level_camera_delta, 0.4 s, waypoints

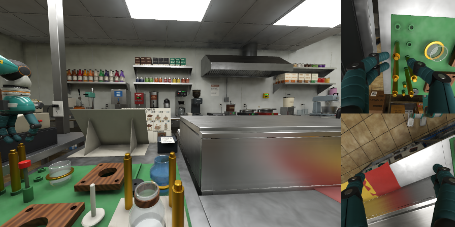R 391 -77 58, 0 100 0, -95 0 33, 126, tips 0 -75 146, 12 74 147, -12 74 147. L -533 114 399, 1 100 0, 100 -1 6, 34, tips 0 26 145, 12 -25 147, -12 -25 147. Base. Head 19 4. Camera 282, 0 7 100, 100 0 0

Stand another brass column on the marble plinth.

R500500500501500499500 L500532500500500500477t500489500i500512500m500512500 B500500500
